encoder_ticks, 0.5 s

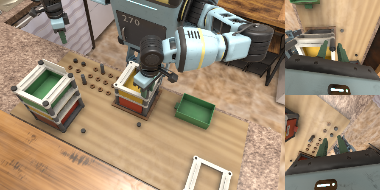R joints 123 66 -95 131 -76 94 -70, 334 -278 196, 0 0 -100, -70 -71 0, 31. L joints 130 42 -108 109 -71 85 -41, 432 194 210, 0 1 -100, 97 -24 0, 31. Torso joints 494. Base. Camera 851 343 845, -52 -21 -83, -44 90 5
3443,2797,967,3538,1185,3122,1248,31,3531,2523,824,3283,1240,3017,1579,31,494,0,0,2048

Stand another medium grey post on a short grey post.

3427,2765,965,3553,1173,3101,1293,31,3548,2524,839,3269,1260,3043,1569,31,494,0,0,2048
